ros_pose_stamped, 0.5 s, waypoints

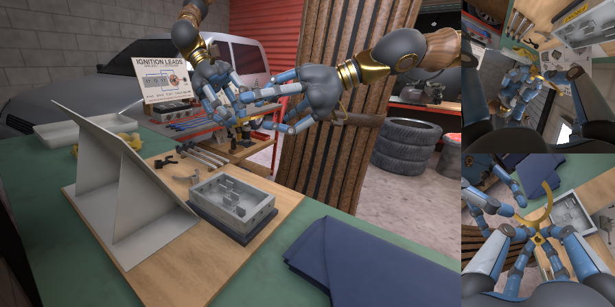R 382 -185 239, 5 67 -74, 18 -73 -66, 22, tips 0 -20 178, 19 1 179, 0 21 178, -18 0 178. L 380 -99 267, 17 -84 -51, 29 54 -79, 40, tips 0 30 179, 146 0 157, 0 -29 179, -146 0 158. Base. Camera 876 114 395, -77 -48 -42, -54 84 3
right_pose: {position: {x: 0.3819, y: -0.1849, z: 0.2394}, orientation: {x: -0.930, y: -0.072, z: -0.056, w: 0.357}}
right_gripper: {position: 0.0217}
right_thumb: {thumb_x: 0.0000, thumb_y: -0.0199, thumb_z: 0.1779}
right_index: {index_x: 0.0191, index_y: 0.0005, index_z: 0.1785}
right_middle: {middle_x: 0.0002, middle_y: 0.0214, middle_z: 0.1778}
right_ring: {ring_x: -0.0178, ring_y: 0.0003, ring_z: 0.1778}
left_pose: {position: {x: 0.3797, y: -0.0988, z: 0.2670}, orientation: {x: 0.085, y: 0.865, z: -0.472, w: 0.147}}
left_gripper: {position: 0.0399}
left_thumb: {thumb_x: 0.0000, thumb_y: 0.0300, thumb_z: 0.1787}
left_index: {index_x: 0.1463, index_y: 0.0000, index_z: 0.1573}
left_middle: {middle_x: 0.0000, middle_y: -0.0295, middle_z: 0.1789}
left_ring: {ring_x: -0.1458, ring_y: 0.0000, ring_z: 0.1577}
base: {forward: 0.0000, left: 0.0000, turn_left: 0.000}

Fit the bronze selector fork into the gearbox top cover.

right_pose: {position: {x: 0.3438, y: -0.2407, z: 0.2157}, orientation: {x: -0.877, y: 0.041, z: -0.081, w: 0.472}}
right_gripper: {position: 0.0076}
right_thumb: {thumb_x: 0.0000, thumb_y: 0.0037, thumb_z: 0.1627}
right_index: {index_x: -0.0168, index_y: 0.0003, index_z: 0.1527}
right_middle: {middle_x: 0.0002, middle_y: -0.0135, middle_z: 0.1540}
right_ring: {ring_x: 0.0152, ring_y: 0.0003, ring_z: 0.1548}
left_pose: {position: {x: 0.3658, y: -0.1665, z: 0.2574}, orientation: {x: 0.061, y: 0.867, z: -0.468, w: 0.159}}
left_gripper: {position: 0.0400}
left_thumb: {thumb_x: 0.0000, thumb_y: 0.0304, thumb_z: 0.1787}
left_index: {index_x: 0.1464, index_y: 0.0000, index_z: 0.1569}
left_middle: {middle_x: 0.0000, middle_y: -0.0295, middle_z: 0.1787}
left_ring: {ring_x: -0.1464, ring_y: 0.0000, ring_z: 0.1569}
base: {forward: 0.0001, left: 0.0004, turn_left: 0.000}
